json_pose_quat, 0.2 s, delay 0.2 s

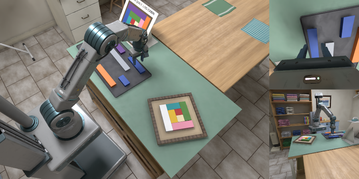R 627 33 80, 0 0 -100, -97 25 0, 48. Base. Camera 64 -461 973, 38 35 -86, 69 -73 1
{"arm": {"position": [0.627, 0.033, 0.080], "rotation": [0.000, -0.612, 0.790, 0.001], "gripper": 0.048}, "base": [0.000, 0.000, 0.000]}

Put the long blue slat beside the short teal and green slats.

{"arm": {"position": [0.638, 0.057, 0.064], "rotation": [0.000, -0.619, 0.785, 0.001]}}
